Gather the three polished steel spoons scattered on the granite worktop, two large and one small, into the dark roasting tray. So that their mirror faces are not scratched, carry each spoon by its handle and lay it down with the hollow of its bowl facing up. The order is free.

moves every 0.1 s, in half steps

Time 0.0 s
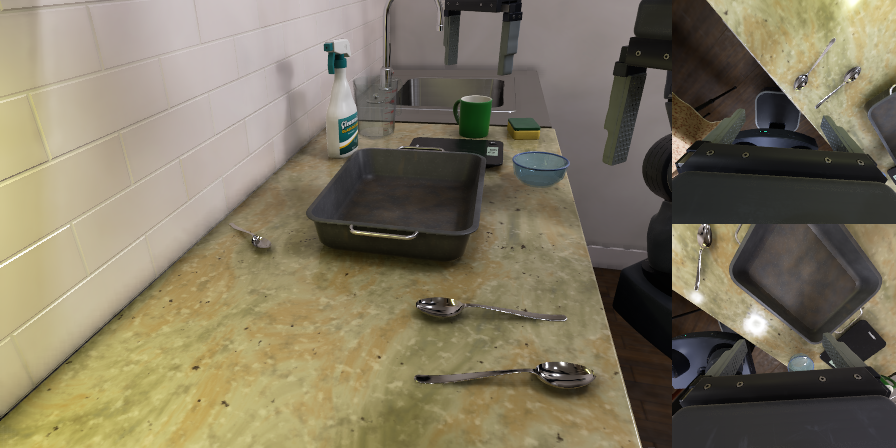C527 R558535453500600500454500589110e635489449 L570538342500600500453500589110e646494330

R504498499500500500460 L504498499
R502502493500502500460 L511498495
R502510485500504500460 L520498489
R502524467500508500500 L537500476
R503538448500512500460 L557500463
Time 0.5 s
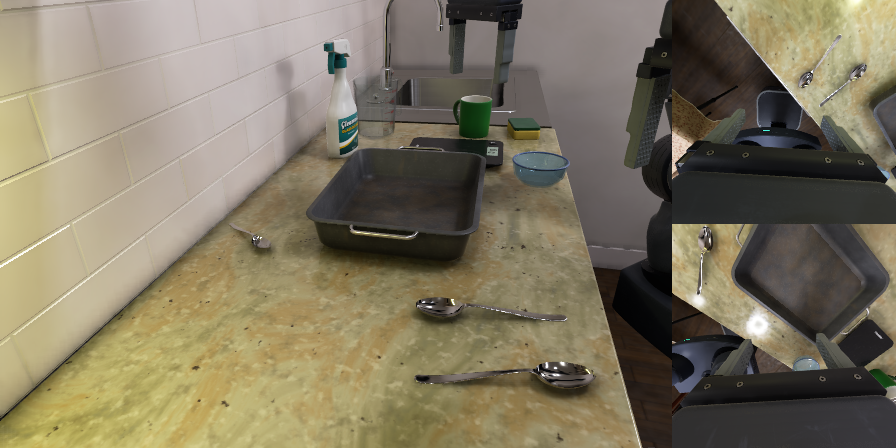C527 R557539448501600500458500591084e635489449 L575539339500600500453500589110e650493328

R501550430500516502460 L558498462
R500558421500520502469 L544498472
R499564416500520500500 L525498485
R501564415498520500500
R500564413498522500500
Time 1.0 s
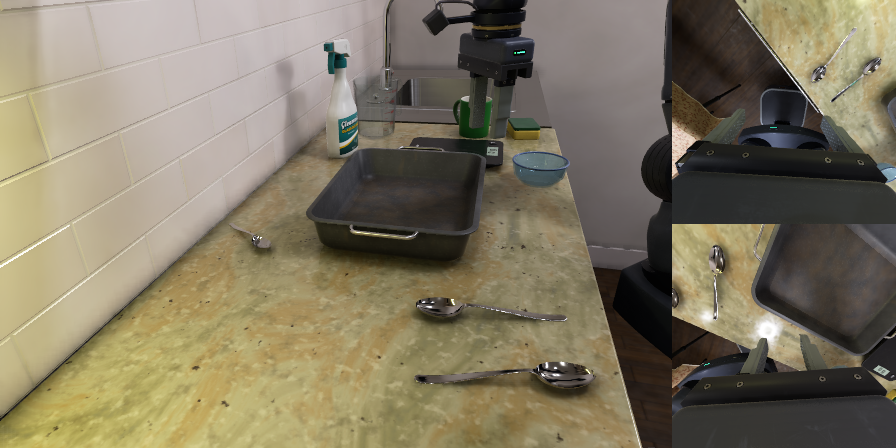C527 R557555427500600500474500597046e632489450 L583538334500600500453500589110e660490323

R501564415498522500500
R501564415500522500500
R501564415500522500500
R499564414498522500500
R499564414499522502500
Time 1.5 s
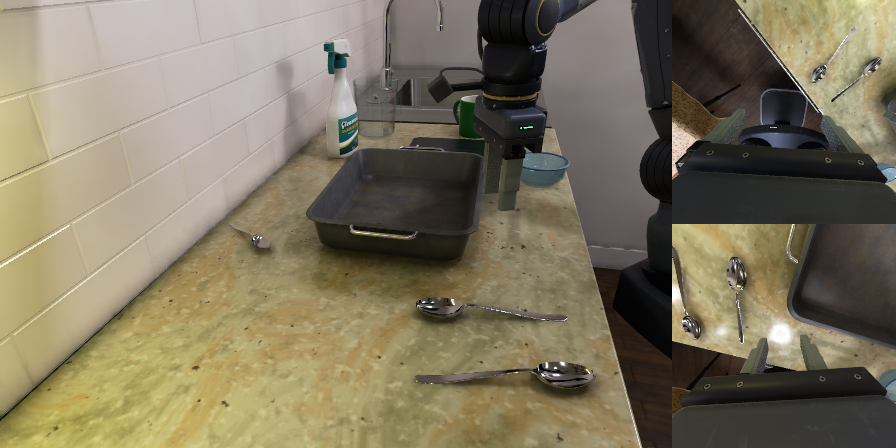C527 R556573405501600500494500600046e617492452 L583538334500600500453500589110e660490323

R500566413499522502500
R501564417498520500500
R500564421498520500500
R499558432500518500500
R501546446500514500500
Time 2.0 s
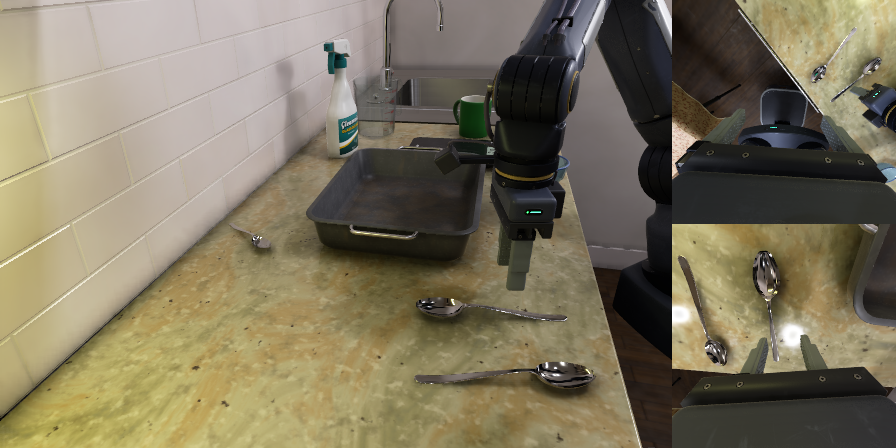C527 R556589385501600500511499599046e596498446 L583538334500600500453500589110e660490323

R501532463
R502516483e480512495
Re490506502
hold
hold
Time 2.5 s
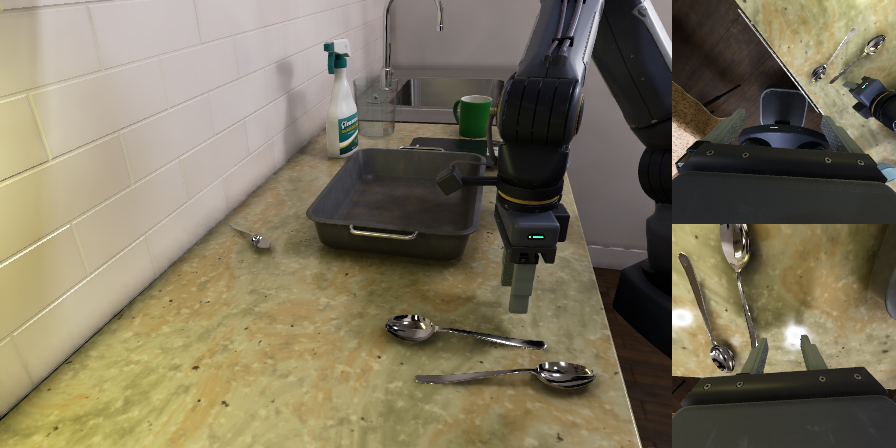C527 R556593381500600500513500599046e590501444 L583538334500600500453500589110e660490323

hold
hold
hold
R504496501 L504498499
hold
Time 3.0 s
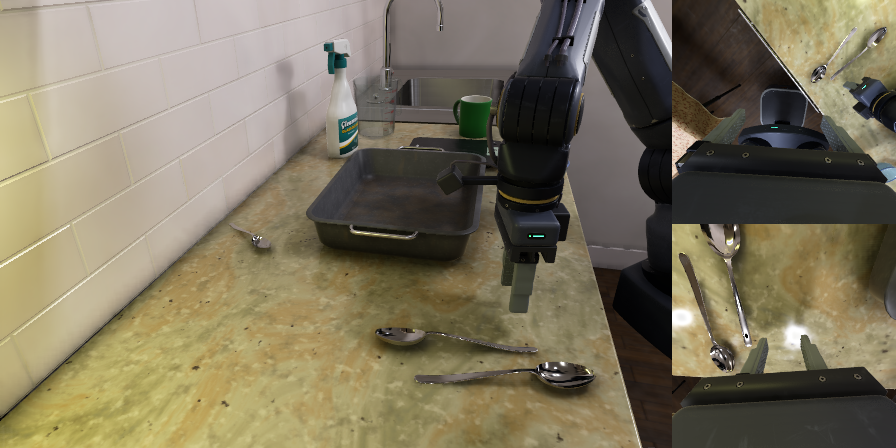C527 R556592382500600500513500599046e590501444 L583538334500600500453500589110e660490323

hold
hold
R494498493
R486498485
R473498474500502500500
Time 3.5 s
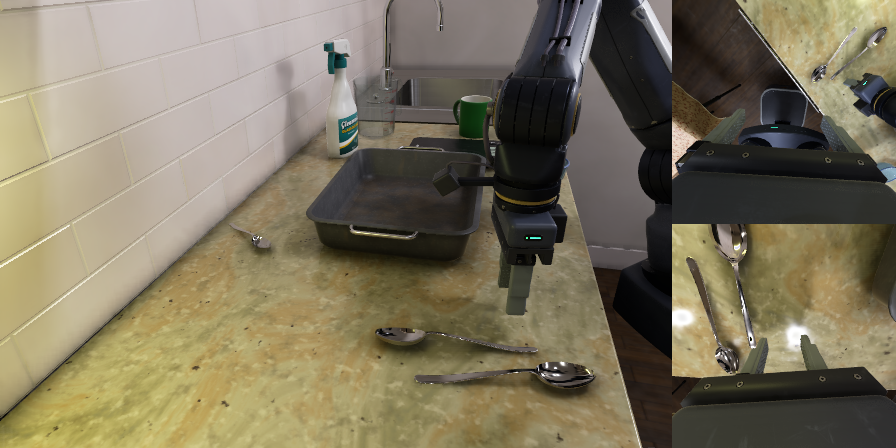C527 R554592380500600500513500599046e589502443 L583538334500600500453500589110e660490323

R467498467500504500500
R462496464
R462496464500502502500 L504498501
R462498464500502502500
R466504465500504500500
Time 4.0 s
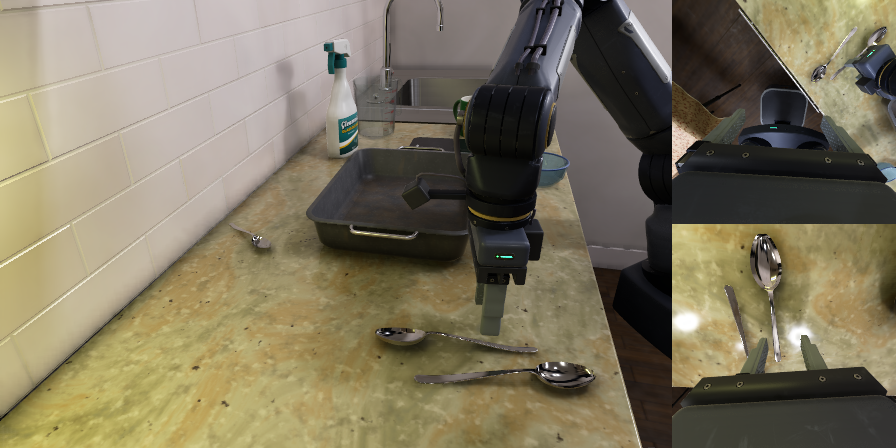C527 R544592370500600500515500599046e580507435 L583538334500600500453500589110e660490323

R475522475
R486536487
R497536497499500502500e483518496
R502526500
hold
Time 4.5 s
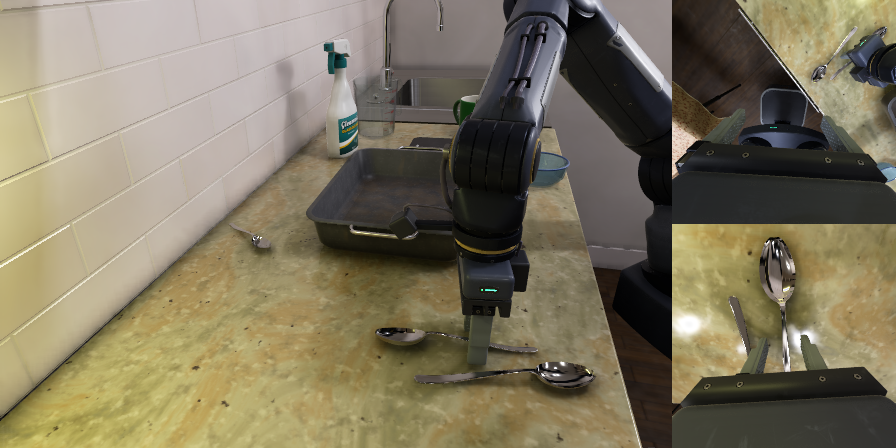C527 R541599368500600500516500599046e575511432 L583538334500600500453500589110e660490323

R502502500
L502500500
hold
R502498501500500500460
R502498501500500500460
R502498500500500500460
R502498500
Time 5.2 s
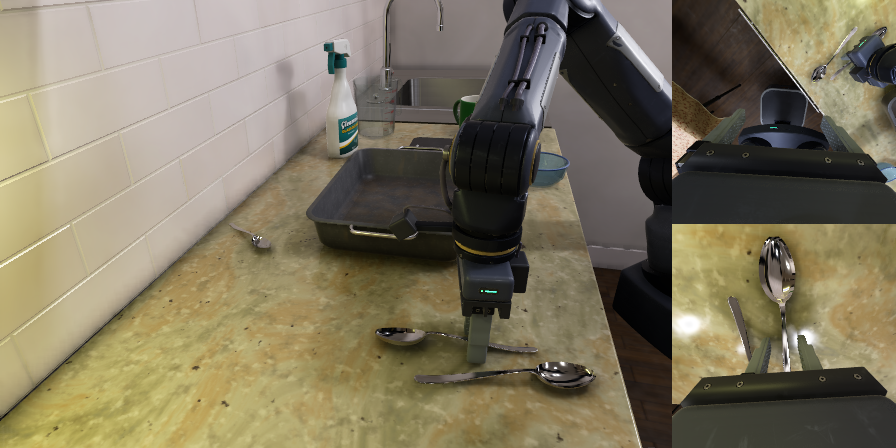C527 R541600368500600500516500599031e575511432 L583538334500600500453500589110e660490323

R502498500500500500469
hold
hold
hold
R502496501
R503488503
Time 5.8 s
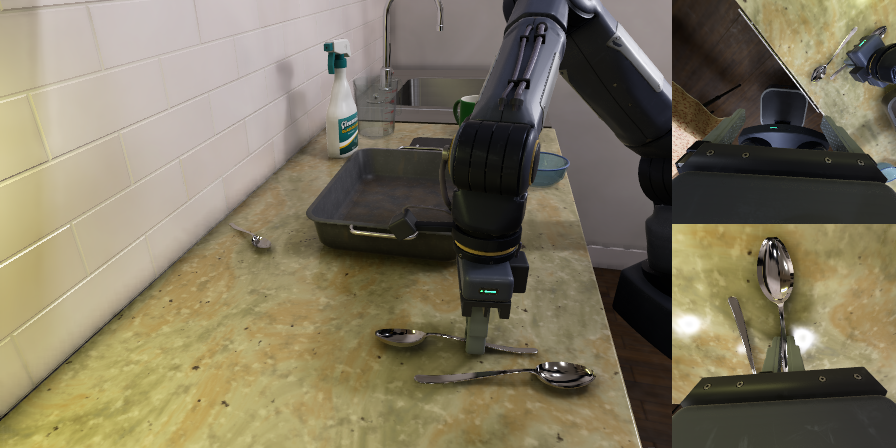C527 R541599368500600500516500599008e575511432 L583538334500600500453500589110e660490323

R501474510
R499450521500506500500
R497434536500514500500
R495432559500520500500
R490438581500524500500
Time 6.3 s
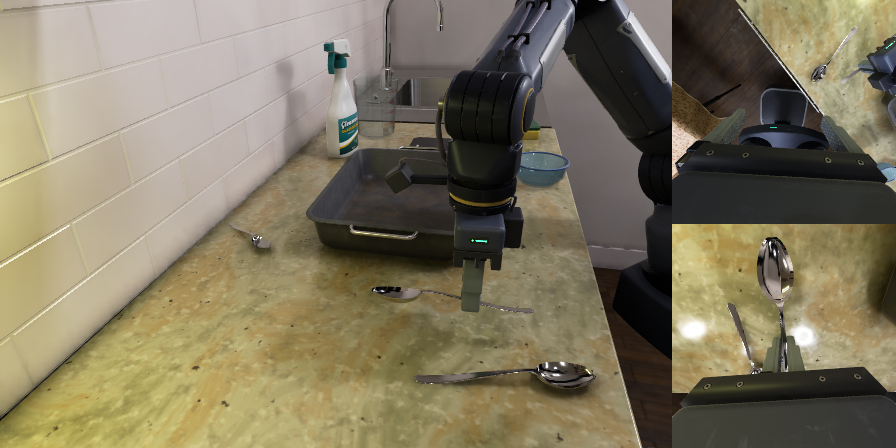C527 R540587375500600500525500597008e582506438 L583538334500600500453500589110e660490323

R487452596500526500500
R487462602502528500500
R488472604502528500500
R488478604502528500500
R488486606500528500500
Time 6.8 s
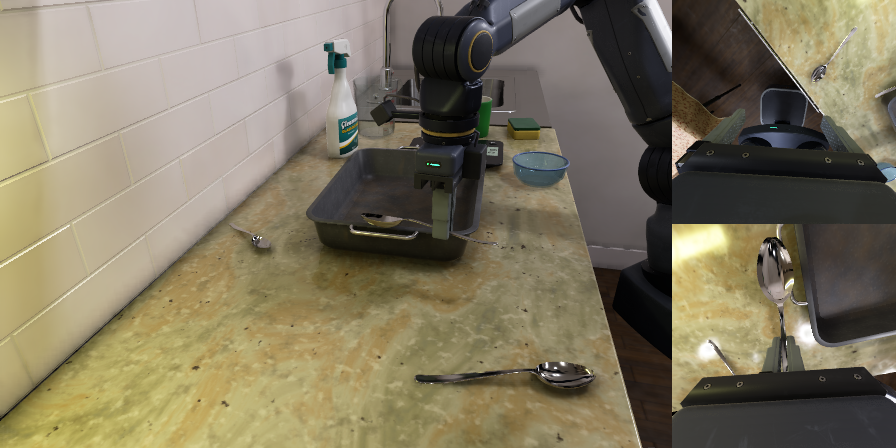C527 R536578401500600500548500588008e595499448 L583538334500600500453500588110e660490323

R487494609500526502500e535490530
R487500609502526501500
R486502607502526500500
R488502598500526500500
R489502587500524500500
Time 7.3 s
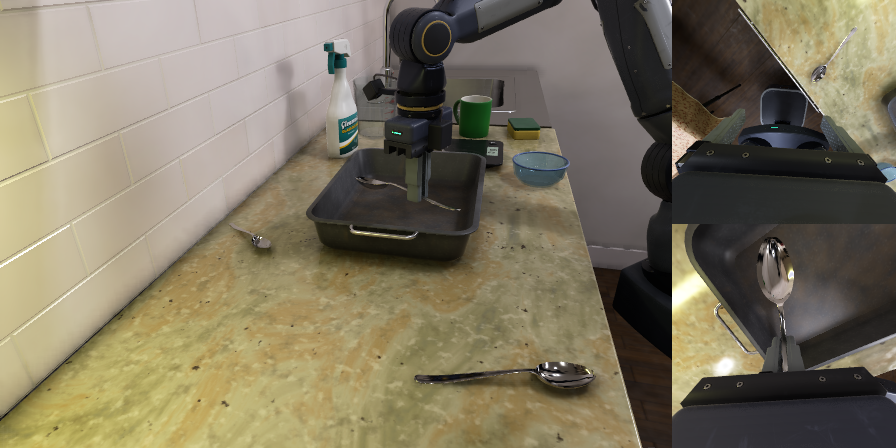C527 R532578429500600499567500574008e603497454 L583538334500600500453500589110e660490323

R495502561500516502500
R498502540502510501500
R501498518
hold
R502498500500500500500
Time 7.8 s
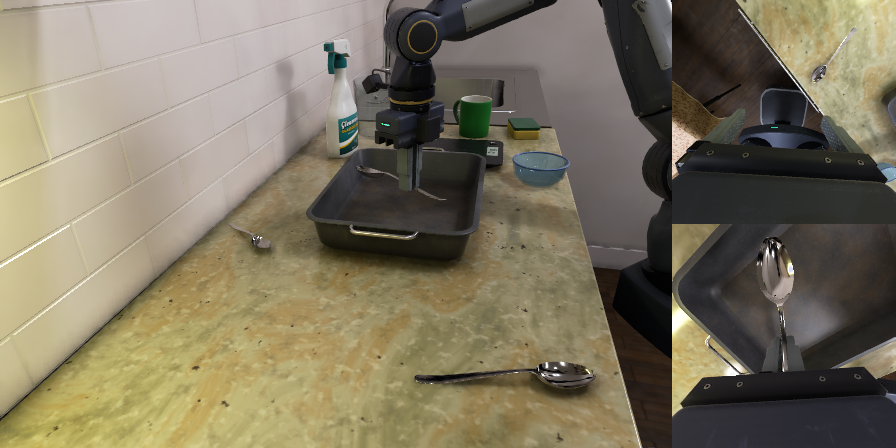C527 R530579439500600500573500568008e604497455 L583538334500600500453500589110e660490323

hold
R504500499
R504508499
R502520500
R502544500
R501562498
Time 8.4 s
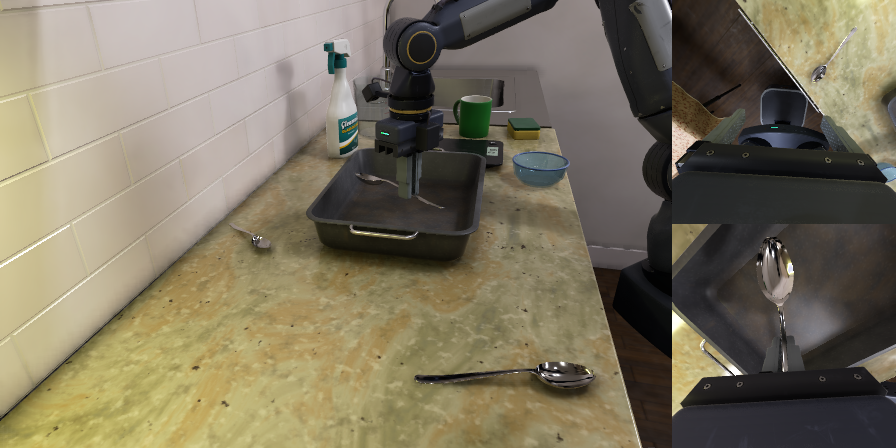C527 R530584439500600500573500568008e602498455 L583538334500600500453500589110e660490323

R501570498
R502564500
R504546499
R504528499500500500524
R502512500
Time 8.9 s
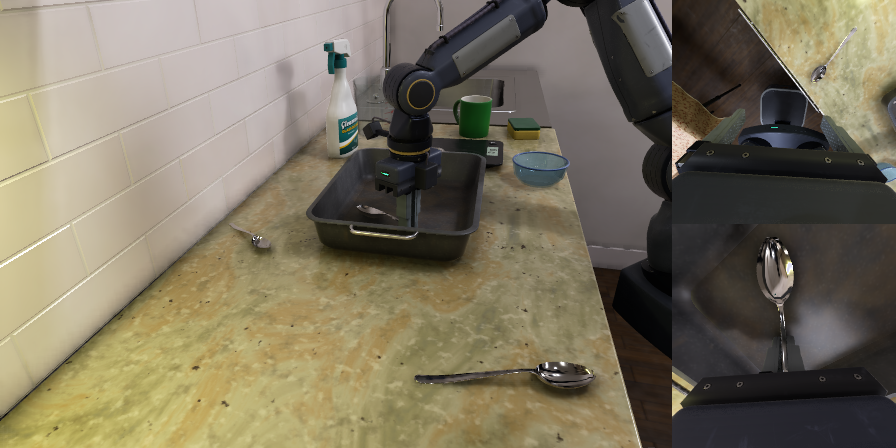C527 R530598439500600500573500568008e597501456 L583538334500600500453500589110e660490323

hold
hold
hold
hold
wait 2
R503484495
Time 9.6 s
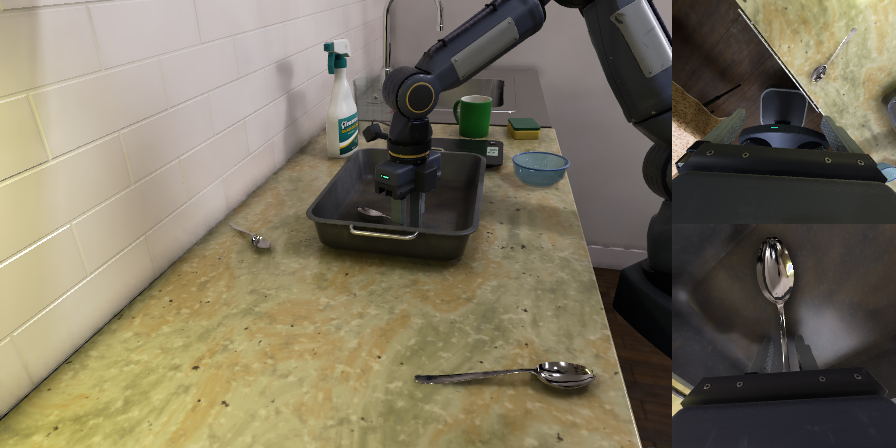C527 R530599439501600500573500568032e596501456 L583538334500600500453500589110e660490323

R503468489
R505442478500492502500
R506422467500486502514
R509414446500478500500
R512424427500474498500
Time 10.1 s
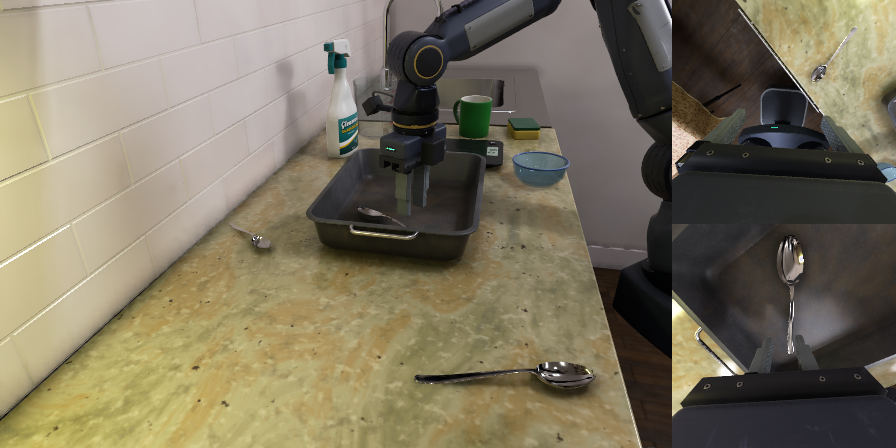C527 R531584432500600500567500574036e601498454 L583538334500600500453500589110e660490323

R513450404500472500500e492502492
R514480393500474500500
R516502384500474500500
R516508384500472500500
R518512384500472500500
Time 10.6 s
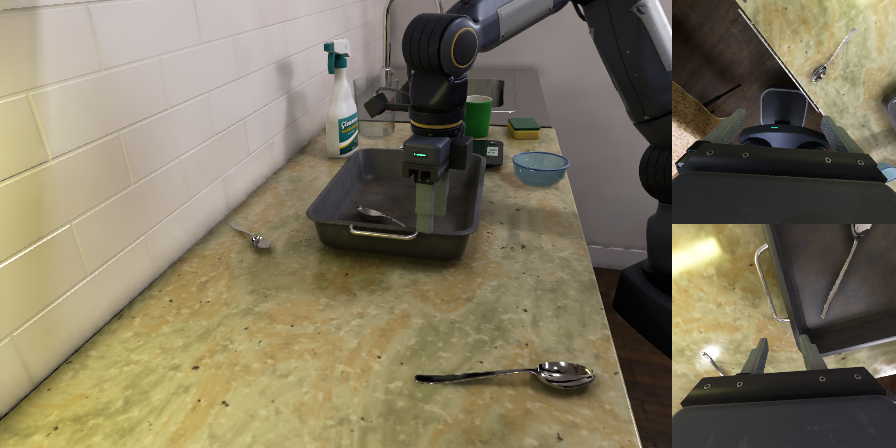C527 R534579404500600501546499589046e595500450 L583538334500600500453500589110e660490323

R516514386498474500500
R516518386498474500500
R514520387498472500500
R515522389500472500500e444532442
R517524388500474500500e445536438
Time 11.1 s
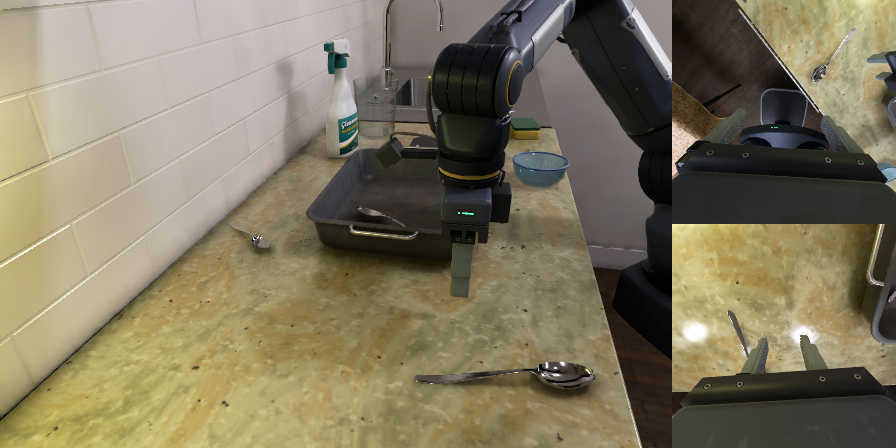C527 R538584375500600500523500597046e581506437 L583538334500600500453500588110e660490323

R515530397498476500500
R513534412498478500500
R509532438498484500500
R505524464
R503512487
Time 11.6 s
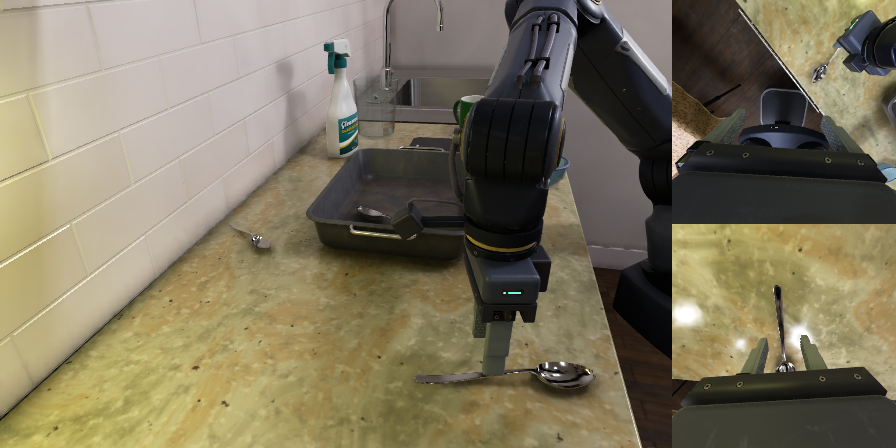C527 R540592355501600500507500600046e573513424 L583538334500600500453500588110e660490323

hold
hold
hold
R500514500
R496530501
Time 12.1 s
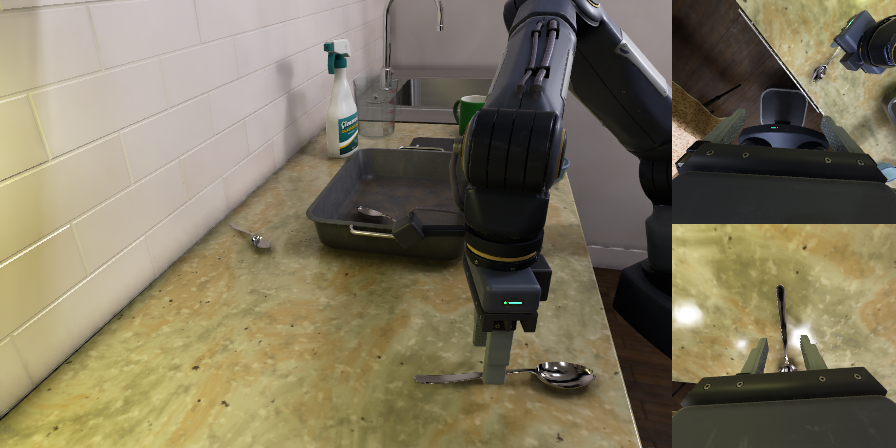C527 R540594354500600500507500600046e572514423 L583538334500600500453500589110e660490323

R496536501
R498532500500502502500
R502518500
hold
R502498500500500500500
hold
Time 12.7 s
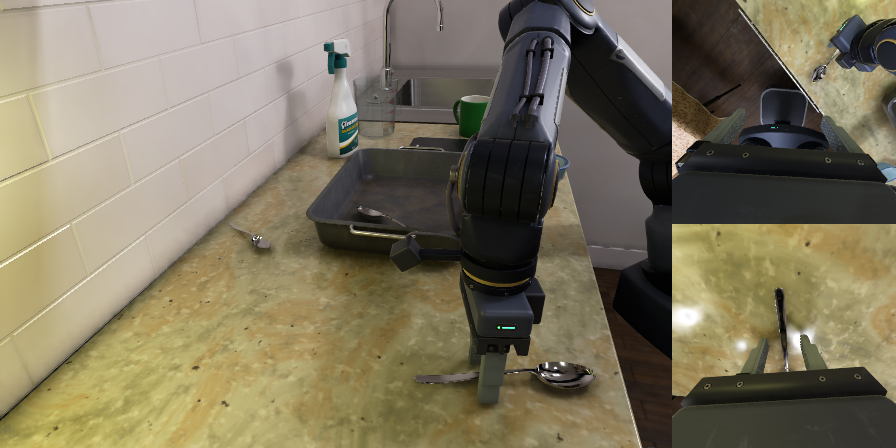C527 R540600354500600500508500600046e571516422 L583538334500600500453500589110e660490323

R502500500500500500460
R502498501500500500460
R502498501500500500460
hold
hold
R502498500500500500467
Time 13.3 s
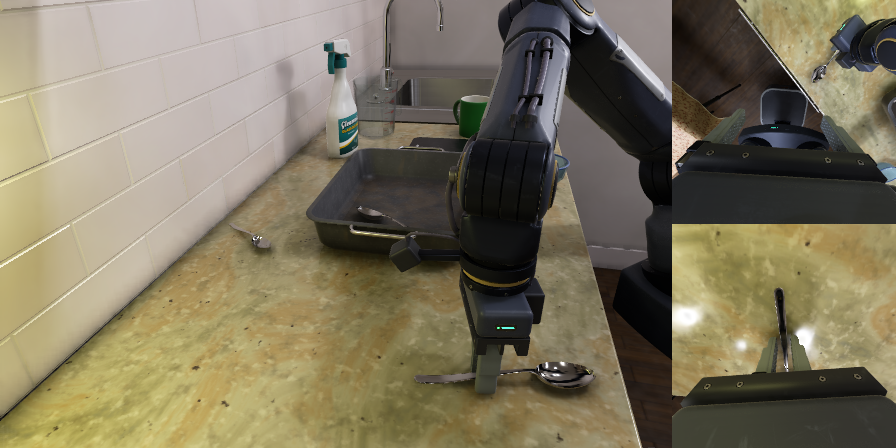C527 R540600354500600500508500600011e570516422 L583538334500600500453500589110e660490323

hold
hold
R500496502
R501488506
R501474510
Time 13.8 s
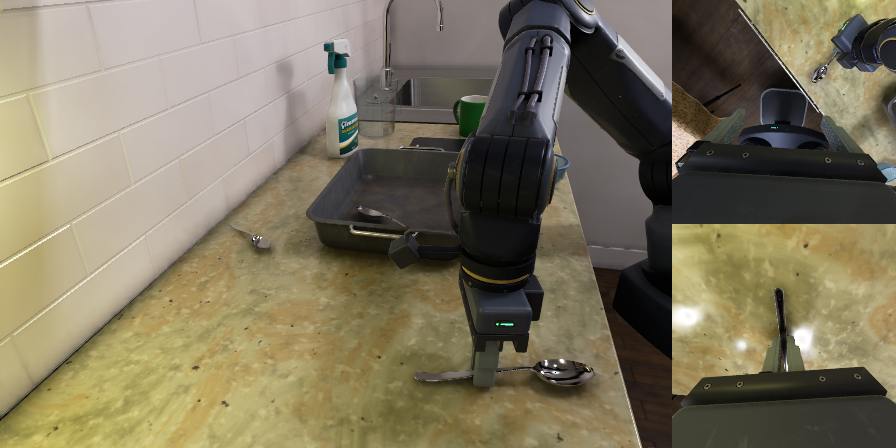C527 R539598355500600500508500600008e571515422 L583538334500600500453500589110e660490323

R500450523500504500500
R497432538500510500500e523476535
R496434565500516500500e530470552
R493448586500520500500e536468561
R493462601500522500500
